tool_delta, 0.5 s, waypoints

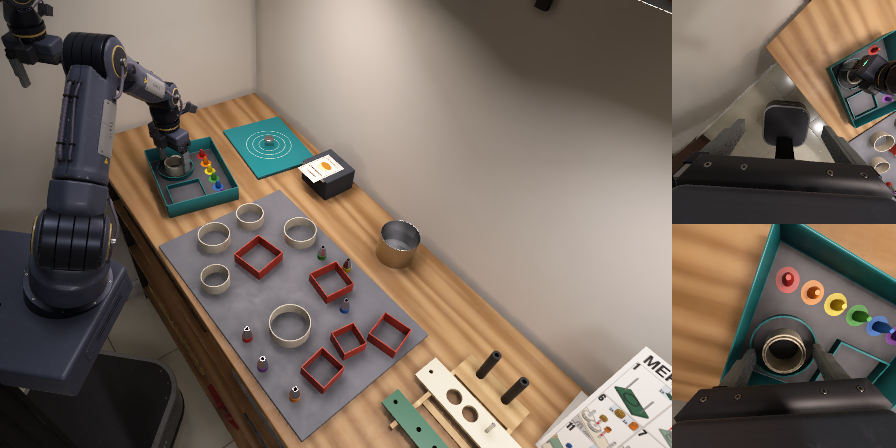R -375 893 1023, 1 100 0, 85 -1 -52, 81. L -614 637 963, 0 100 0, 99 0 -11, 110. Base. Camera 1791, 9 73 68, 99 -12 0

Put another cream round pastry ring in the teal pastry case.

R478533441500500500500 L500500500500500500500 B500500500
